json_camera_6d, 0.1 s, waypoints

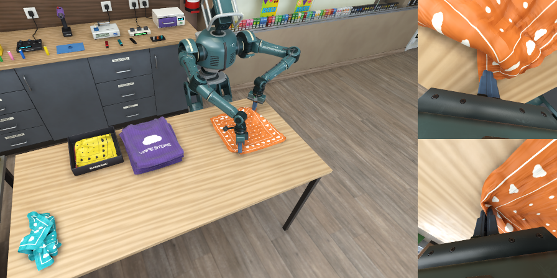R 180 65 1459, 5 85 52, 8 -52 85, 3. L 313 -210 1749, -6 71 70, -86 -39 32, 0. Base. Camera 1102, 6 -69 -72
{"right": {"position": [0.180, 0.065, 1.459], "rotation": [-0.995, 0.003, 0.095, 0.079, -0.520, 0.851], "gripper": 0.003}, "left": {"position": [0.313, -0.210, 1.749], "rotation": [-0.500, 0.590, -0.634, -0.864, -0.389, 0.319], "gripper": 0.000}, "base": [0.000, 0.000, 0.000]}

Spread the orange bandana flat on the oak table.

{"right": {"position": [0.180, 0.066, 1.459], "rotation": [-0.996, 0.006, 0.085, 0.069, -0.526, 0.847], "gripper": 0.000}, "left": {"position": [0.314, -0.211, 1.755], "rotation": [-0.455, 0.612, -0.647, -0.888, -0.359, 0.286], "gripper": 0.000}, "base": [0.000, 0.000, 0.000]}
